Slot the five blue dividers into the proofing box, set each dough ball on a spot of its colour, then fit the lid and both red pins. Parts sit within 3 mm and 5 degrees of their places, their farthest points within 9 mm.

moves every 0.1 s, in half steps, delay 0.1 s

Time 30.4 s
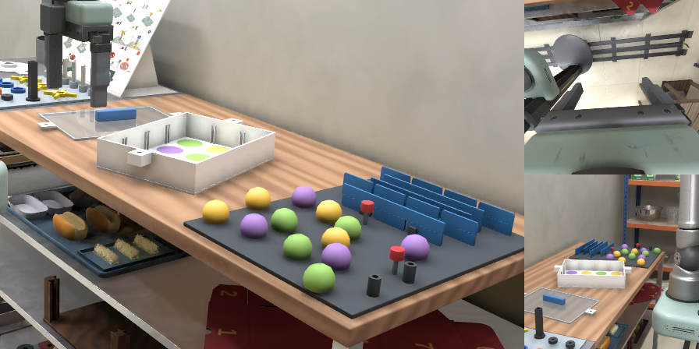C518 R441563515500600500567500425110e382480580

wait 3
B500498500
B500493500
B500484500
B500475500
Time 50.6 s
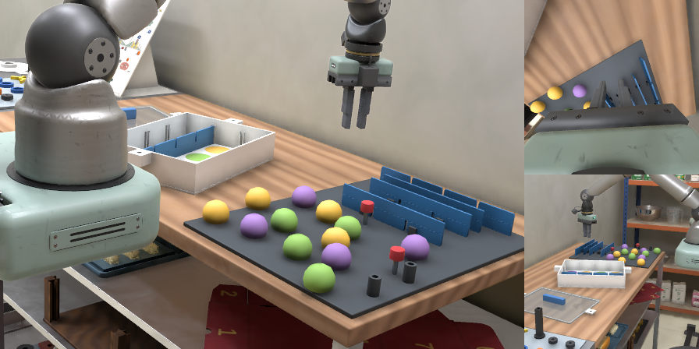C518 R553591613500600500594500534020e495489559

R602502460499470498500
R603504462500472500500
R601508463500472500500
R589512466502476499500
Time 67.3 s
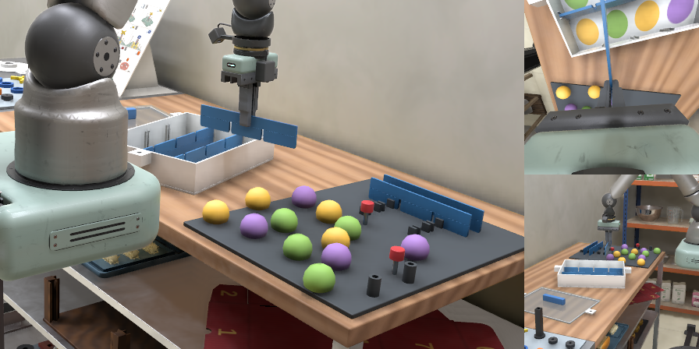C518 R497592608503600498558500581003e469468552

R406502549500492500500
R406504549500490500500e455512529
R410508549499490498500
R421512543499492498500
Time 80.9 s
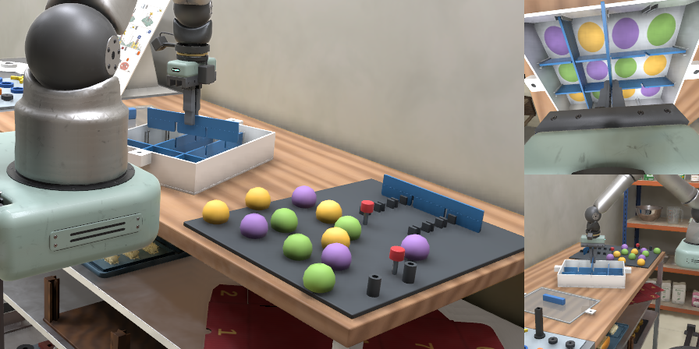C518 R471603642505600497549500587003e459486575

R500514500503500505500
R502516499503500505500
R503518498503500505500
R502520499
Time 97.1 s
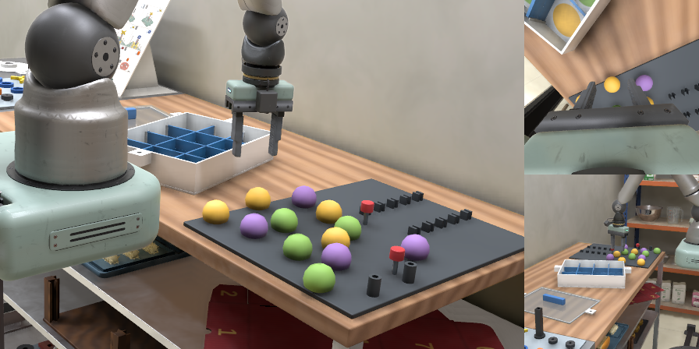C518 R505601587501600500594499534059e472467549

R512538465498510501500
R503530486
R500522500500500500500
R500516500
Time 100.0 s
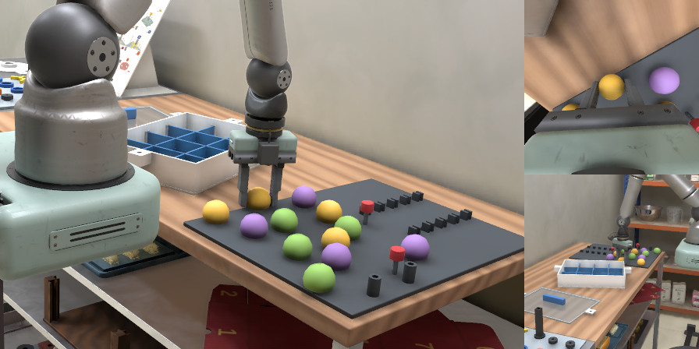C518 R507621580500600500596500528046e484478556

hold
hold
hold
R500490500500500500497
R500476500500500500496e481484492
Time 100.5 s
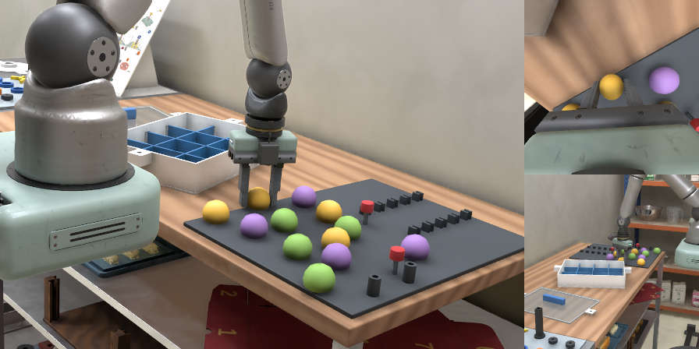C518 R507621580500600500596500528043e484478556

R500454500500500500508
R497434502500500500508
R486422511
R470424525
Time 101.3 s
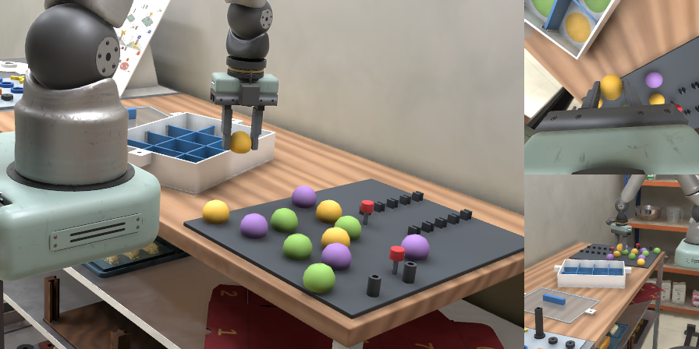C518 R495597591500600500596500527040e467465548

R423504567
R426512563
R438524553
R454532539
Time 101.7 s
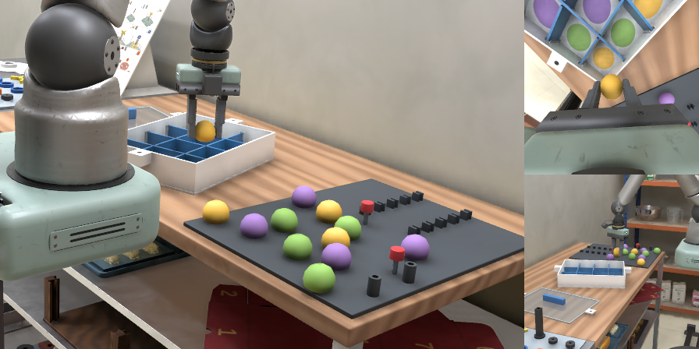C518 R479599605500600499596500527039e458467554

R476532522
R491526508
R500520500
R502514499
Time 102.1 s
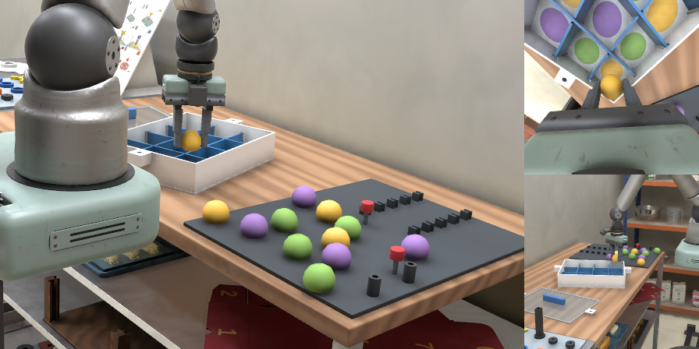C518 R474605609500600500596500527039e456472561

R502508499
R500504500
hold
hold
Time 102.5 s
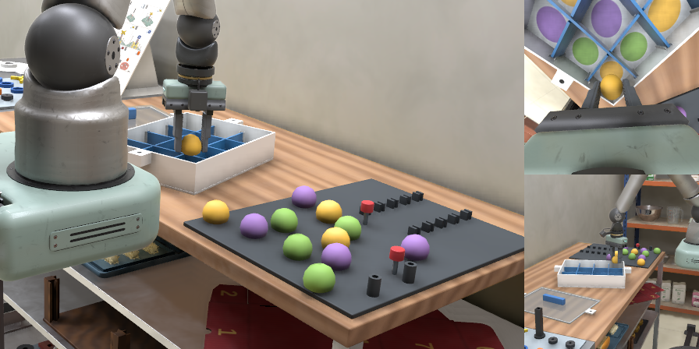C518 R474607609500600500596500527039e457473562

hold
R500508500
R500522500
R500540500e499522526
R500550500
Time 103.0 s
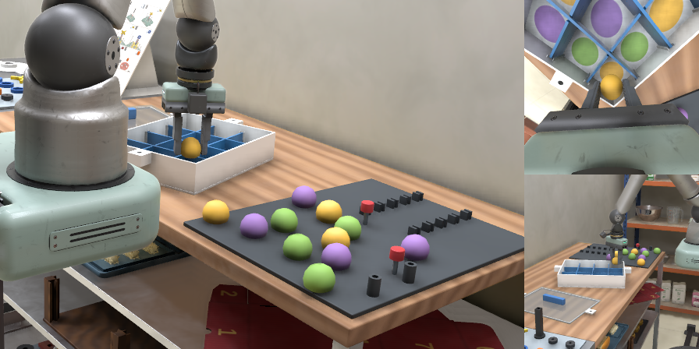C518 R474609609500600500596500527039e457474564

R500548500502500499500
R502540499
R502528499
R500516500500500500510
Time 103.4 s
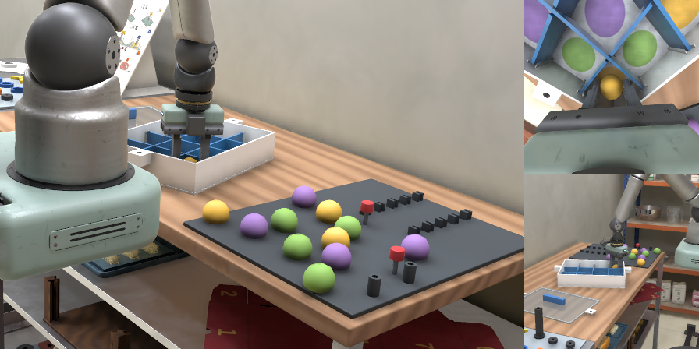C518 R474619608500600500596500527039e458480570

R498506501500500500509
hold
hold
hold
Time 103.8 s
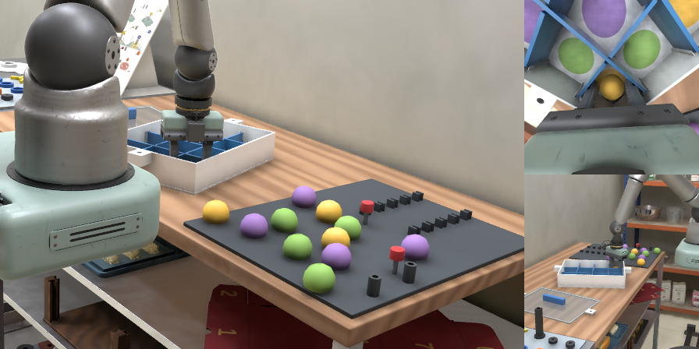C518 R474622609500600500596500527048e459482571

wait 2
R500488500
R500472500
R500448500
R503430498
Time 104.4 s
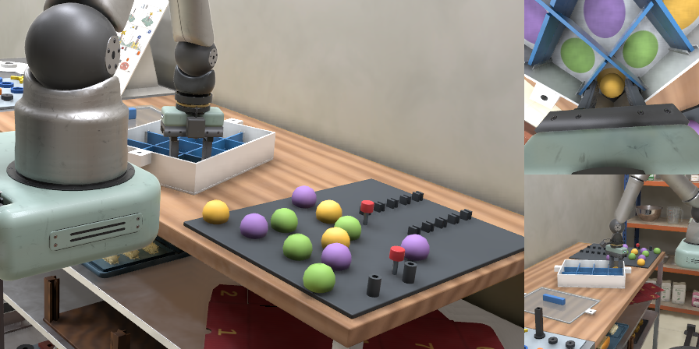C518 R474619609500600500596500527048e458480569

R511428496
R524436490
R552450478
R581464468500500500510
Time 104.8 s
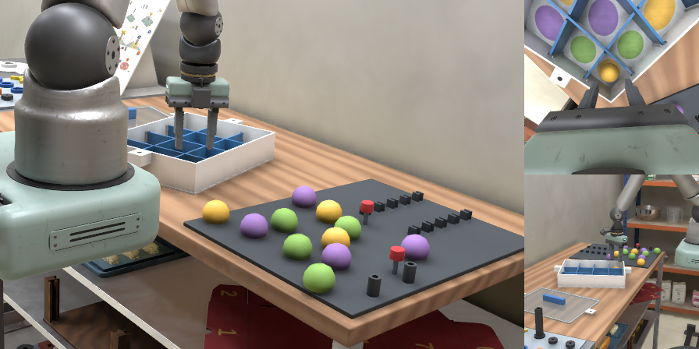C518 R477604608500600500596500527048e457471560

R597478463
R600488461
R602496460
R602502460
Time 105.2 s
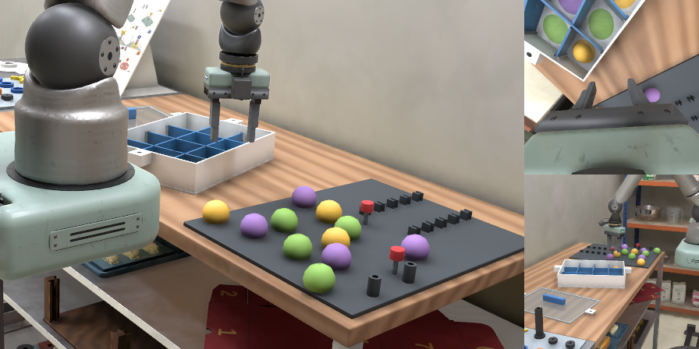C518 R497598600500600501596500527058e466468553

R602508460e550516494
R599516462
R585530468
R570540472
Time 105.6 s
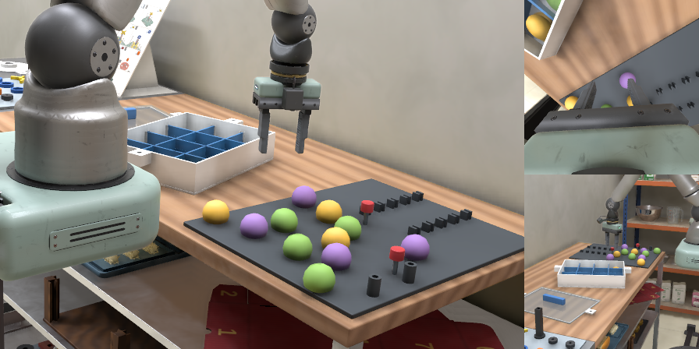C518 R519600591500600500596500527058e478471551

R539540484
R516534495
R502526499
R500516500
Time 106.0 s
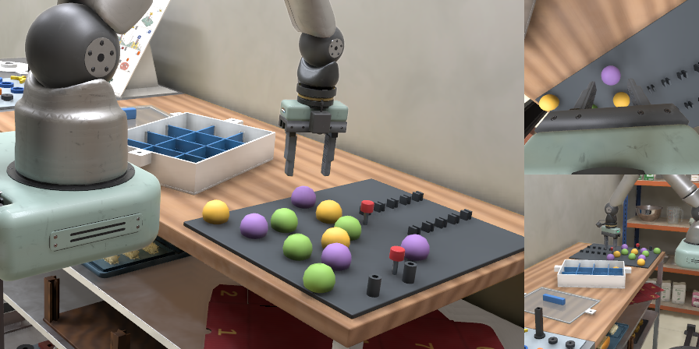C518 R529608587500600500596500527058e487477552

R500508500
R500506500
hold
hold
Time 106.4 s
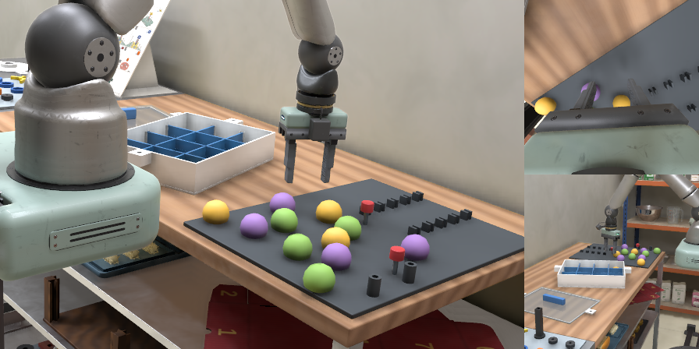C518 R529611587500600500596500527058e488479553

hold
R494498494
R486494485
R473492470
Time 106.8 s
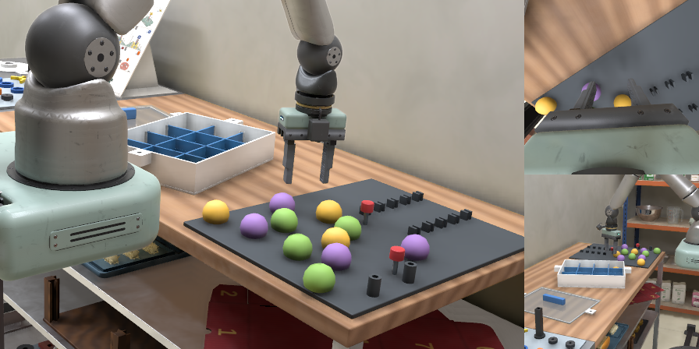C518 R528610586500600500596500527058e488478553

R464490459
R463494457
R467502464
R479520477
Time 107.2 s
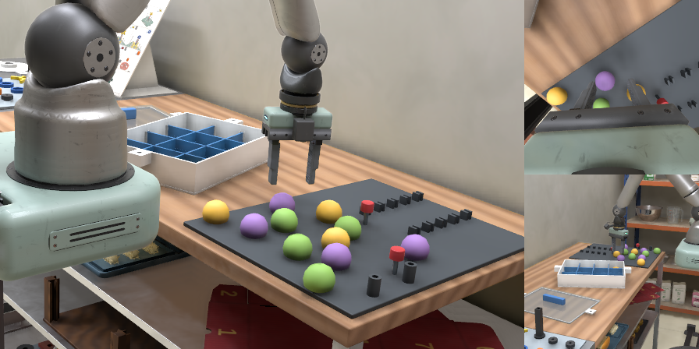C518 R520609578500600501596499527058e485473549

R492536491
R498546497
R498544501
R498532501
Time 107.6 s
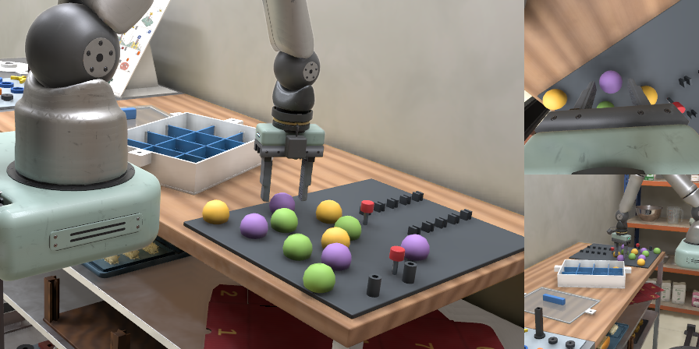C518 R518617576500600500596500527058e488476550

R500520500
hold
hold
R500500500500500500497
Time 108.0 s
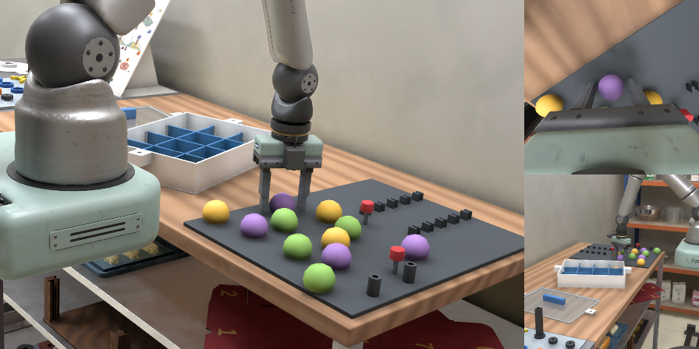C518 R518621576500600500596500527058e490479552

hold
hold
R500500500500500500497
hold
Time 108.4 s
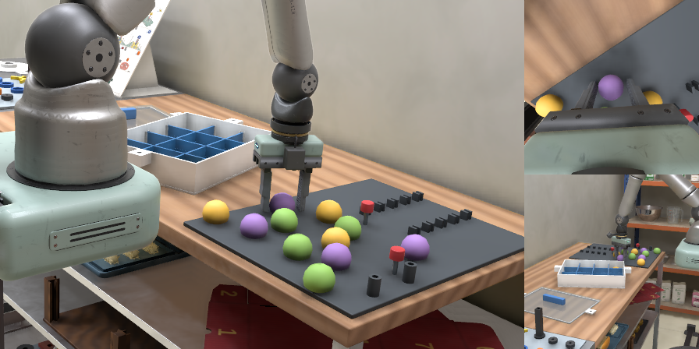C518 R518621576500600500596500527052e490479552

R500500500500500500497
hold
R500500500500500500497
hold
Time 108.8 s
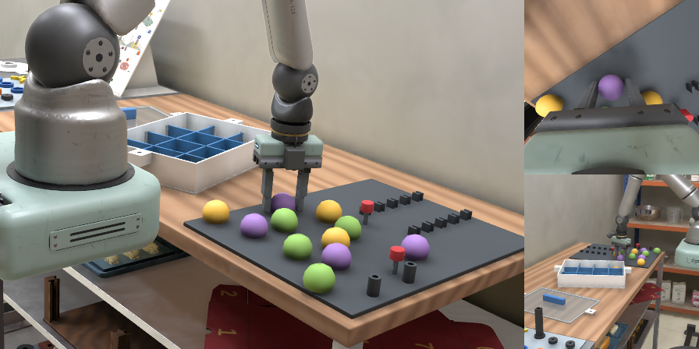C518 R518621576500600500596500527046e490479552

R500500500500500500497
hold
hold
R500500500500500500497
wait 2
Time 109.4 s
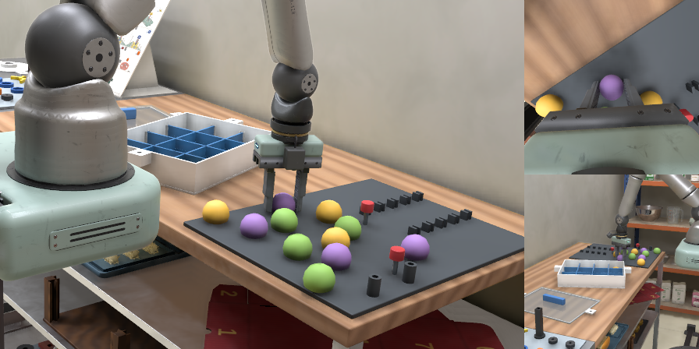C518 R518621576500600500596500527043e490479552

R500488500
R500472500500500500497
R500448500500500500496
R496428505500500500508
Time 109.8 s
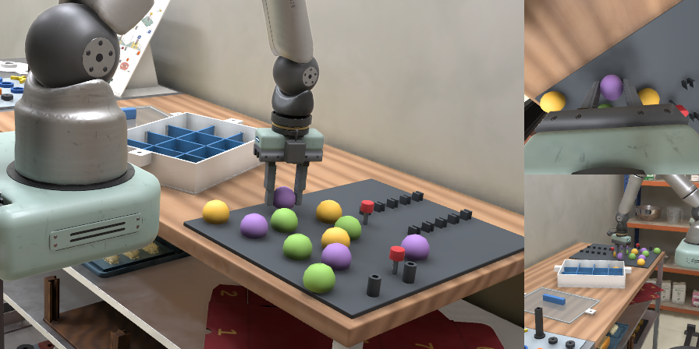C518 R518617576500600500596500527041e489477551

R479424524
R461430544498500501508
R446448562e436478510
R436464573
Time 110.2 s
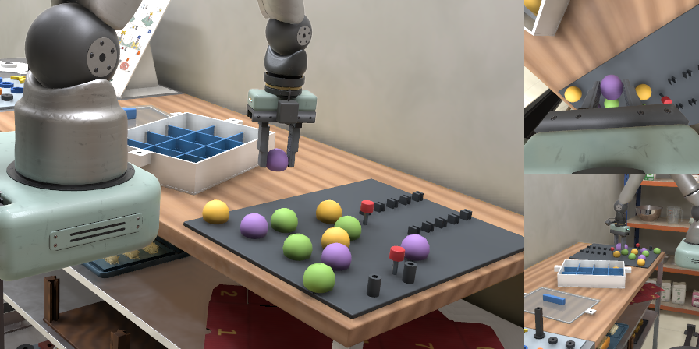C518 R513601583500600500596500527040e478468546

R429480580
R428488583
R426496584
R426500584
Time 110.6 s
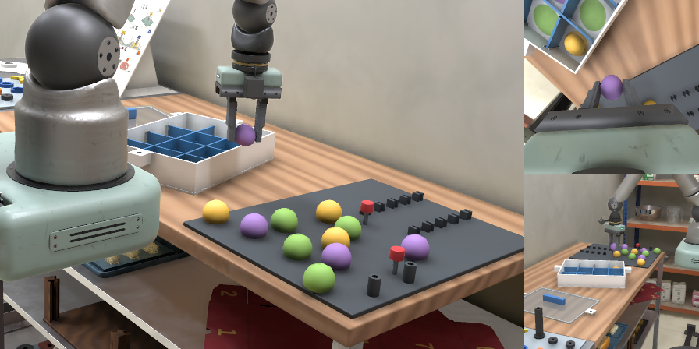C518 R497597600500600500596500527039e467467552

R428502583
R428502583
R427506581
R429512580e457530545
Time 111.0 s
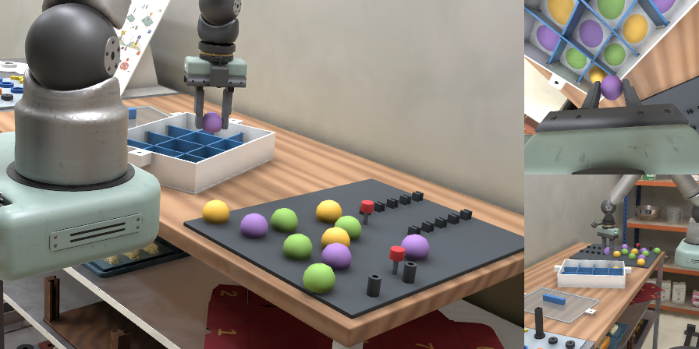C518 R481597618500600500596500527039e459472560

R436520573
R446526562502500499500
R467528538
R484528516
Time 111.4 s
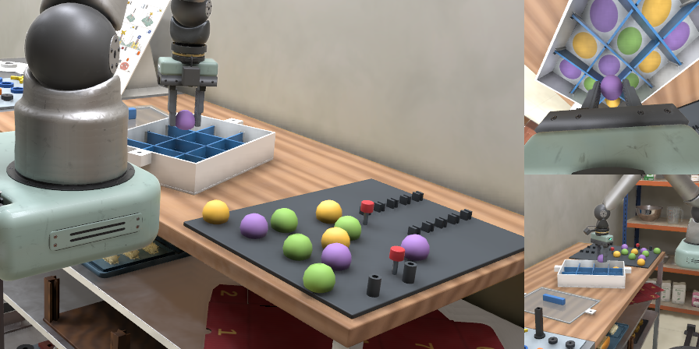C518 R468602633500600500596500527039e451479570

R496524505
R501516502
R502510499
hold
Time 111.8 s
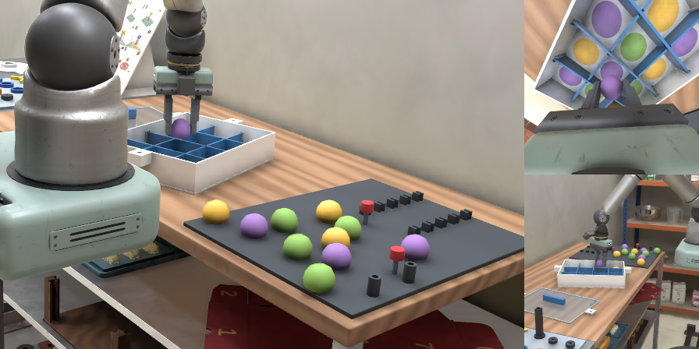C518 R467606634500600500596500527039e450483573

hold
hold
R500510500
R501522502
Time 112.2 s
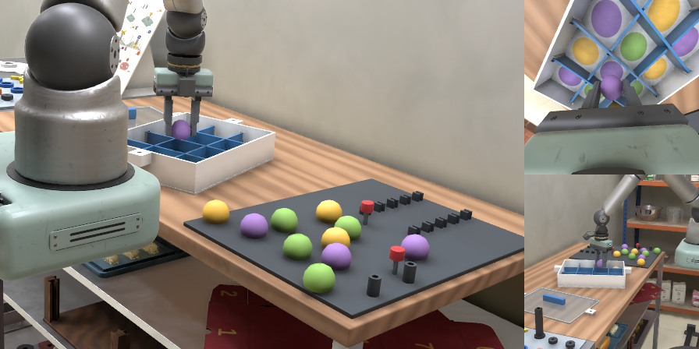C518 R467607634500600500596500527039e450483573

R501540502
R500550500
R500550500
R500542500
